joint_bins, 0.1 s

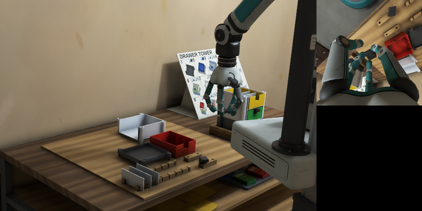R joints -13 6 129 -5 44 -5, 446 74 986, 3 -6 -100, 93 36 0, 54, tips 0 -36 146, 18 -4 152, 20 28 147, -20 28 147, -18 -4 152. Torso joints 685. Base. Camera -932 890 1447, 89 -37 -28, -37 -93 5

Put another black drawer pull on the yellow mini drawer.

134 131 119 123 134 125 87 128 128 128 128 128 128 128 128 128 128 128 128 128 128 128 128 128 128 128
